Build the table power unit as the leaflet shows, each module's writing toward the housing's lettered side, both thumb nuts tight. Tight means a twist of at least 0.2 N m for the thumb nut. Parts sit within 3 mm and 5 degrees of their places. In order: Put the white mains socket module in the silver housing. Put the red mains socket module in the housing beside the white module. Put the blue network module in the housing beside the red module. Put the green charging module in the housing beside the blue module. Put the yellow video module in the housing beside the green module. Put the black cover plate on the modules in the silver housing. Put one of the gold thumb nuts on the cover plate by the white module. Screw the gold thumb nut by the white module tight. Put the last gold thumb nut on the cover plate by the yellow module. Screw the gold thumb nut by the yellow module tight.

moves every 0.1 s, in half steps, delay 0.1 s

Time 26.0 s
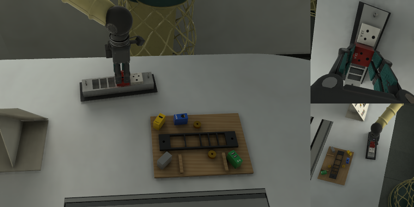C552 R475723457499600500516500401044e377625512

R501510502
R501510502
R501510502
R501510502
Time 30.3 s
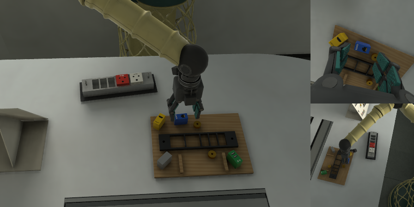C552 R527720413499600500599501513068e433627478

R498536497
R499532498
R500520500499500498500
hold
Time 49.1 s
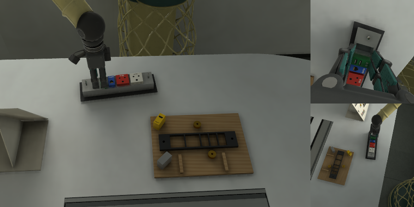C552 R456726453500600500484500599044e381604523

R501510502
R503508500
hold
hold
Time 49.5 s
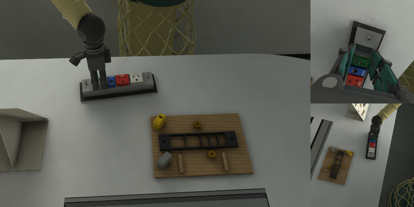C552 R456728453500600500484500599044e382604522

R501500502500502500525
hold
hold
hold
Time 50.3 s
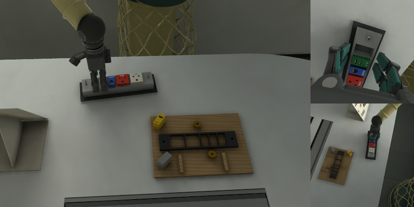C552 R456726453500600500484500599069e382604523

R517446489491466502500
R531442478484446505500
R546448467476430508500e508492501
R559460455471420512500
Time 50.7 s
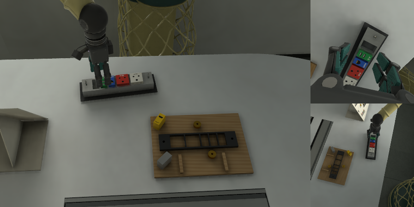C552 R459717451499600493461506592069e381602525

R566474449468418514500
R571484445468418517500
R573490444470418520500
R574494445482418522500
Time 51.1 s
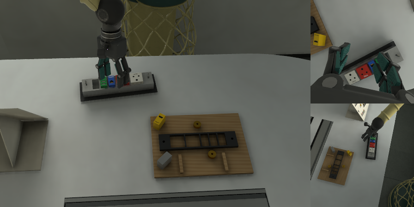C552 R474711439500595468411515544069e391598519

R574498445494418522500
R569502449507422522500
R560506454516430521500
R558508458520434520500
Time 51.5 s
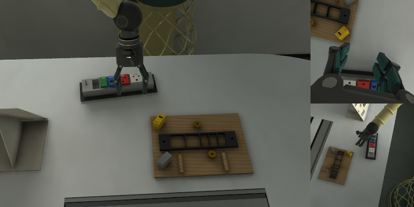C552 R487710429504594467400501493069e400599510

R559510459523432517500
R561514458527430515500
R560520456525428513500
R557526459521432511500
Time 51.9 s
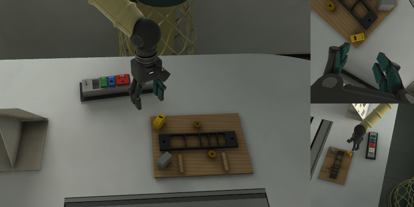C552 R500712420503599486417494445069e412607496

R548528468515446506500
R536524477510466503500
R520516487503484500500
R511510494500494500500
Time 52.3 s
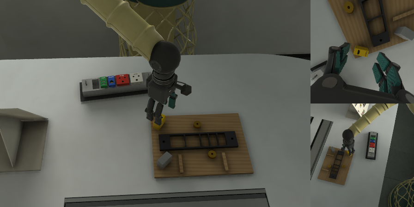C552 R510718412500600500445500416069e425617485

R503504498
hold
hold
R501500502
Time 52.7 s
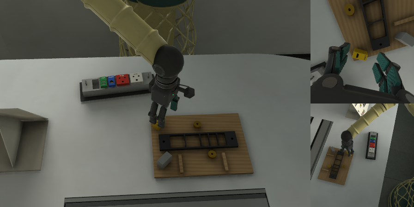C552 R511719411500600500448500415069e426618484

R500508503
R501520504500498500500
R501534504
R501540504500498500500
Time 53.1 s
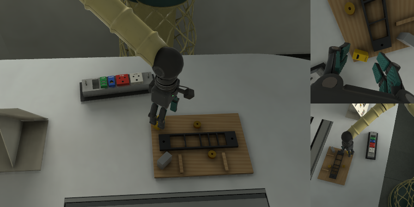C552 R511722412500600500448500414069e426619483

R501534504
R501520502
R501508502
hold
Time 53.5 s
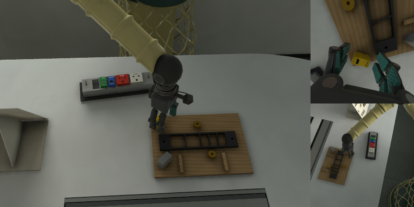C552 R511728412500600500449500414069e427621482

R501500502
hold
R501500502500500500465
hold
hold
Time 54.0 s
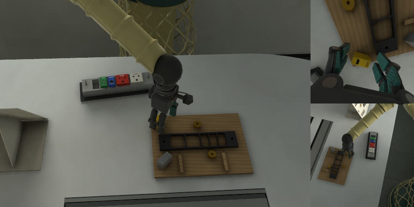C552 R511729412500600500449500414064e427622482

hold
R500498500
R500490500
R501480502
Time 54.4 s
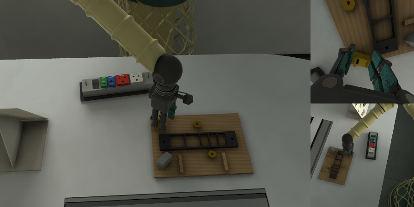C552 R511728412500600500449500414044e427621482

R500462503497506500500
R495446504496516498500
R483436511491536495500
R467436520484556492500
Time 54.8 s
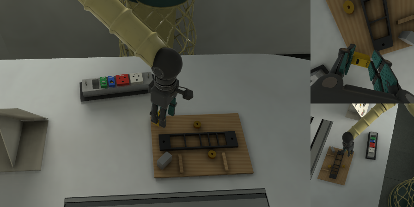C552 R511721412501600498444499417044e425618484

R452444532477568487500
R439458539475574484500
R435472543474572482500
R433482541475572481500
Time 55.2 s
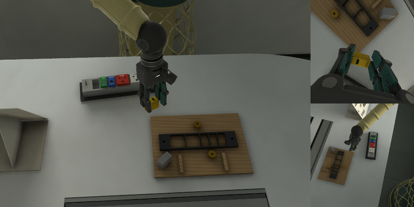C552 R499709419505598479409496459044e408602501

R430488544480574477500
R425492547486576475500
R421496551497578477500
R421500551510580477500
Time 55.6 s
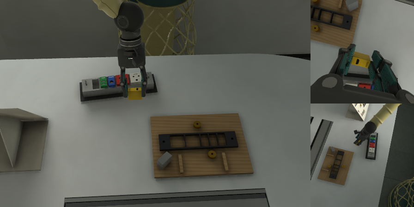C552 R486707428505593463400508506044e399597513

R422506550523580480500
R424510549531578484500
R425514550535578486500
R427518549534580489500
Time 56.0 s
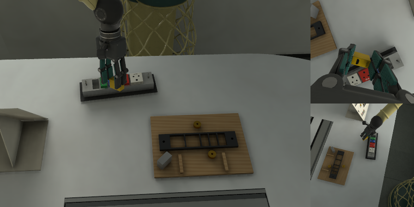C552 R467709440501597477427516567044e385598525

R431522545529574492500
R441528541526568495500
R454530533518552497500
R467530523512536499500
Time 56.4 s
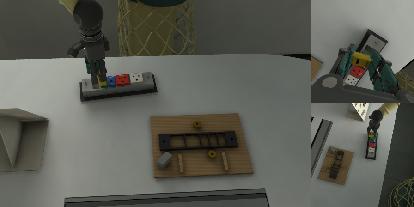C552 R454713448500600495467505594044e381600528

R478522514506518501500
R491514507503506500500
R498506504
hold
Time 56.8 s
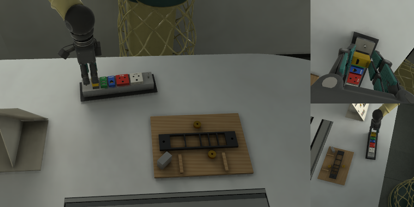C552 R449719452501600500483500599044e379601529

hold
hold
R501502502498502501500
R503506500
R504508502
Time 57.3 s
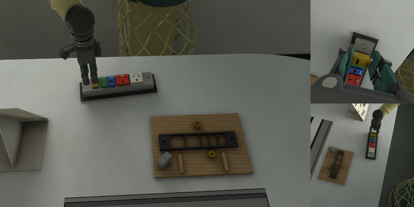C552 R449720452500600500484500599044e379601529

R503510500
R500510500
R500510500
R501510502
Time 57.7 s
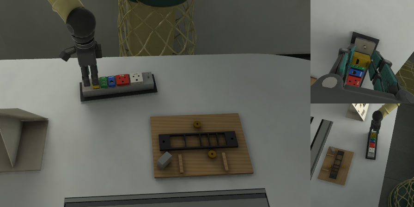C552 R449722452500600500484500599044e380601528

R501510502
R501510502
R503510500
R502510499
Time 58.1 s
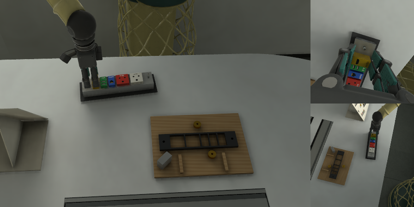C552 R449724452500600500484500599044e380602527

R500510500
R501510502
R501512502
R502510499
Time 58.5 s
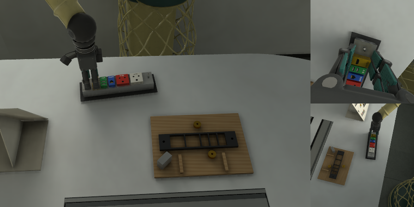C552 R449727452500600500484500599044e380603526

R502508499
hold
hold
R501500502500500500520
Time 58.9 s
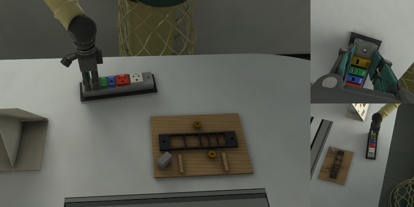C552 R449728452500600500484500599044e381603525

hold
hold
hold
hold
R502492499
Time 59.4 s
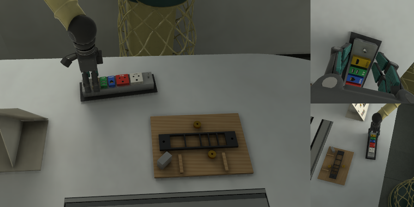C552 R449728452500600500484500599064e381603525

R502482499
R508462497496502501500
R517448492491502502500
R540442479483502501500
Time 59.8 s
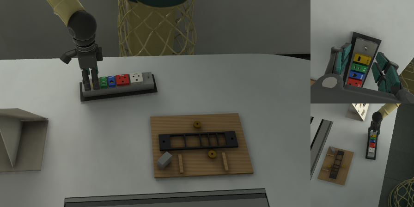C552 R450722451500600498485502599064e381601527

R563446464474502500500
R584456448466502498500
R601470437459502496500
R611482432462502494500
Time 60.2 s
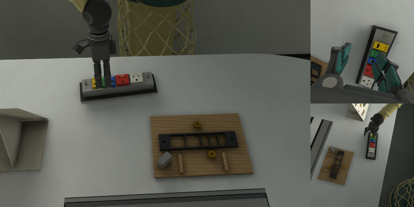C552 R464712442500597477487523596064e390592527

R616488431470502490500
R615496429480502490500
R613500430490502490500
R613502430497500490500
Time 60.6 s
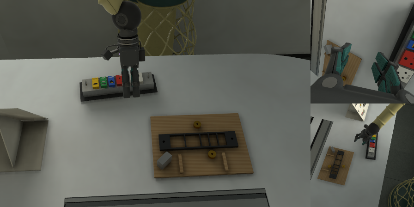C552 R488710427504591460490541591064e412584516

R613502430503500490500
R611506432514502495500
R611510432524502499500
R608520434535502503500
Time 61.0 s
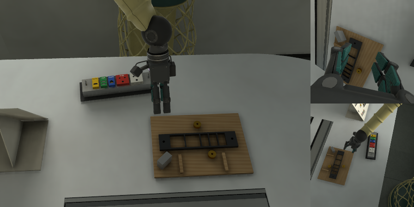C552 R512711413507594466493534594064e429590501

R602526439540504507500
R589532449536504507500
R575536460528502506500
R553538474518502504500
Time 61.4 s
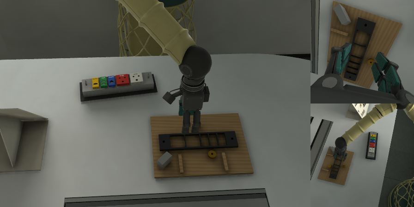C552 R534718400501600495495505600064e455613480

R535534483510500503500
R519526488503500500500
R511516494
hold
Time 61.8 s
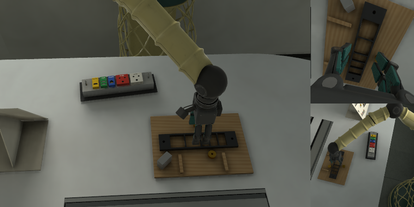C552 R539723397500600501495499600064e462619477

R501500502
hold
hold
hold
hold
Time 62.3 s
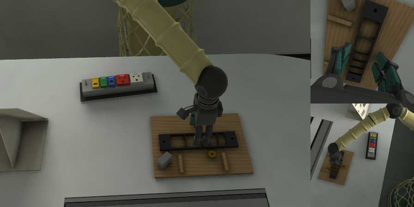C552 R539724397500600500495500600064e462620476

R497498500
hold
R493498501
R490498500
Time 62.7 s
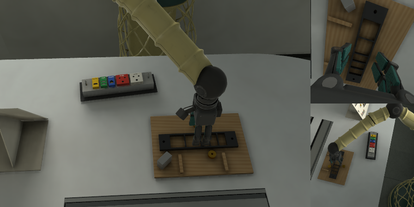C552 R539724396500600500495500600064e462620476

R492498499
R496498501
R498500501
hold
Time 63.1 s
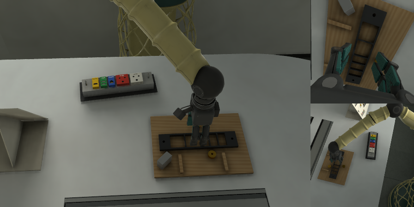C552 R537723396500600500495500600064e460619477

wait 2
R500506500
R501516502
R501528502
R502534499
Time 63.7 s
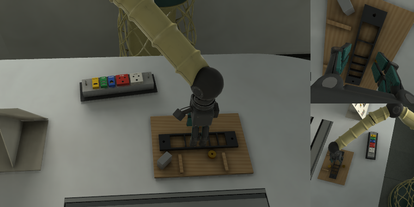C552 R537725396500600500495500600064e460620476

R502536499
R501532502
R500524503
R501514502
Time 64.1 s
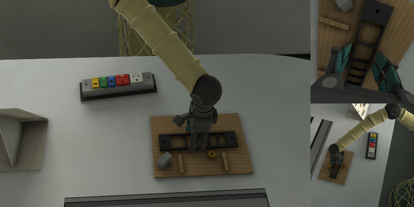C552 R537732396500600500495500600064e461624475

R500506500
R500502500
hold
R501500502
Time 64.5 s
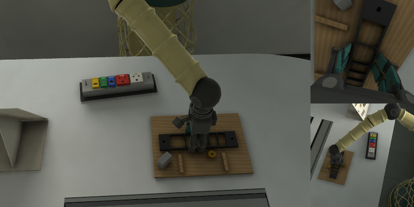C552 R537735396500600500495500600064e462625474

R501500502500500500483
hold
hold
hold
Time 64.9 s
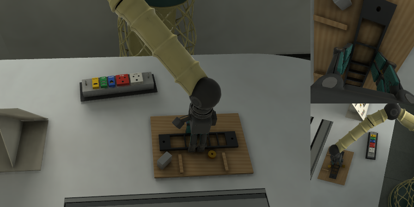C552 R537735396500600500495500600058e462625474

R500498500
R500490500
R501480502
R501462502
R501446502500496500500
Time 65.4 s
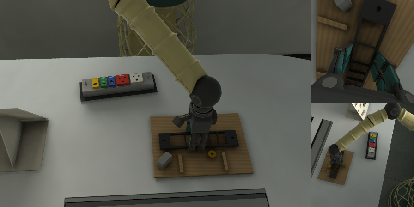C552 R537732396500600500495500600058e461624475

R498432501497484500500
R495428506492470499500
R485424514483450498500
R476426524476432498500
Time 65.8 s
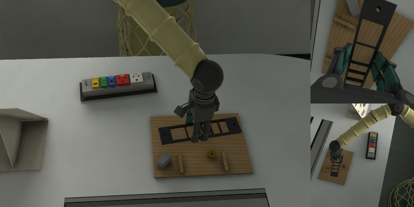C552 R536718397501600495479505598058e457617478

R464434533470424503500
R455444543466424506500
R448458550467424510500
R444468556467424516500
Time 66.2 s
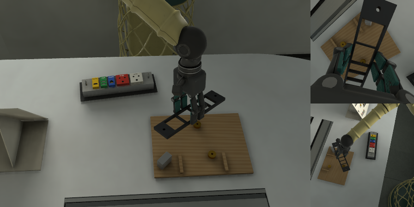C552 R528705405507596474430524567058e439606487

R440478559472424522500
R436484562476424528500
R438492563484424532500
R436496565491424537500
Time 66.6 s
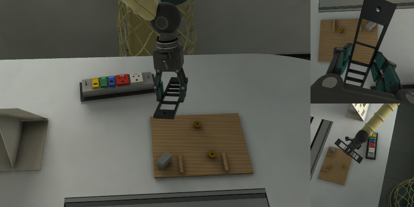C552 R515700417511591459402517512058e418600498

R433500564495424539500
R433502564499424538500
R433508564507424538500
R436512565514424537500
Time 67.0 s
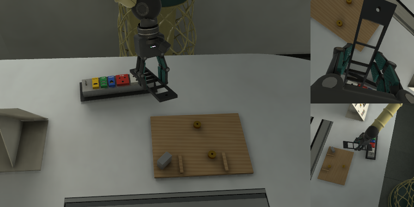C552 R500701431509592461411490456058e401601508

R440518559521426534500
R443522557526428530500
R444530556530426525500
R444538556530424520500
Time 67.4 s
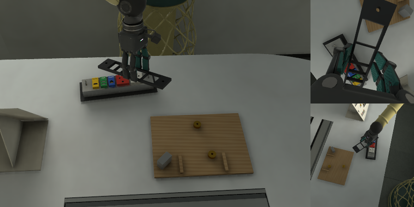C552 R488704444504598479452483414058e389606513

R451548551527426515500
R459552542523432510500
R470548530518450507500
R482542519511468504500
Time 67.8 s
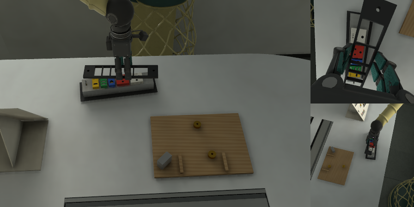C552 R477716455501600498508498400058e379618514

R490528513505482504500
R495516506
R500506503
hold
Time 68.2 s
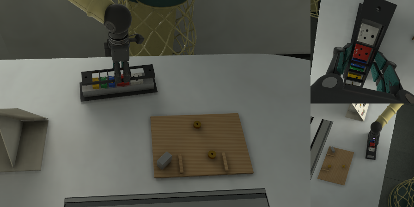C552 R475720456500600501516501401058e379620513

hold
hold
R498500501499498498500
R497502502
R497506502498498497500
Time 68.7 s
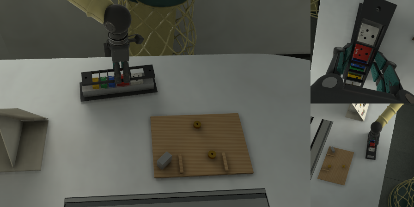C552 R475721457501600500517500401058e378621514

R498508501
R500510500
R500510500
R501510502
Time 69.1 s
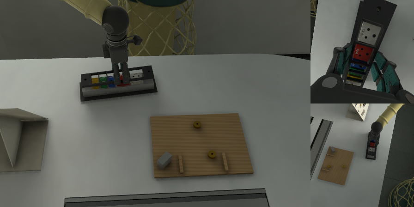C552 R474723456502600500517499401058e377622514

R501512502
R501510502
R501510502
R501510502
